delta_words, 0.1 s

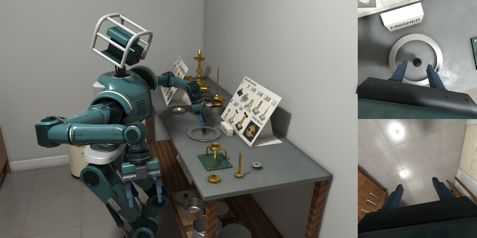R -103 620 807, 12 94 -31, 98 -7 17, 76. L 136 742 1670, 29 95 -9, -26 -1 -97, 50. Base. Camera 1621, 0 40 92, 100 0 0

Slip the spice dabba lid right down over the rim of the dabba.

L right 1 down 8 near 1 tipaway 0 close 5 B500500500
